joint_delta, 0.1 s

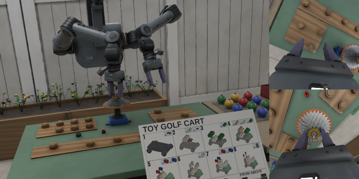R joints 117 -10 -131 59 -62 45 27, 588 15 152, 0 0 -100, -72 -69 0, 48. L joints 128 38 -126 113 -66 -6 -5, 557 246 183, 47 12 -88, 26 -97 0, 68. Torso joints 341. Base. Camera 1991 -170 581, -94 19 -28, 21 97 -6

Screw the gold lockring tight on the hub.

R495501505497493496489460 L499500500500500499500500 B500500500
